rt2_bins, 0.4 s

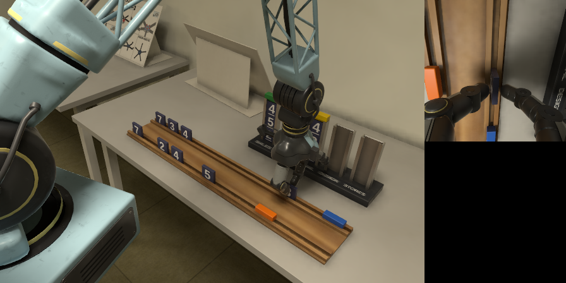R 612 -259 59, 11 -3 -99, 94 -32 11, 15, tips 0 -21 175, 30 125 157, 0 18 177, -30 123 158. Camera -118 -383 678, 74 36 -56, 43 -90 0

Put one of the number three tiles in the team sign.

0 128 128 124 128 128 128 246 128 132 128 128 128 128 128 124 129 128 128 128
